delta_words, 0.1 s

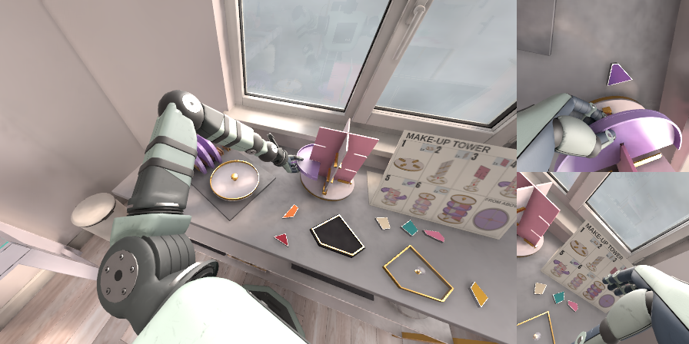R 435 234 121, 0 100 0, 56 0 83, 81, tips 13 -10 103, 18 89 104, 3 90 105, -11 90 102. L 179 521 501, 92 9 38, 7 -99 8, 0, tips 14 -39 102, 18 -51 104, 3 -52 105, -11 -54 103. Base. Head 34 50. Camera 622, 0 77 64, 100 0 0

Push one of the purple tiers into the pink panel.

R right 0 L right 10 up 1 near 4 tipaway 0t503486493i499508497m500502500r500501499 B500500500
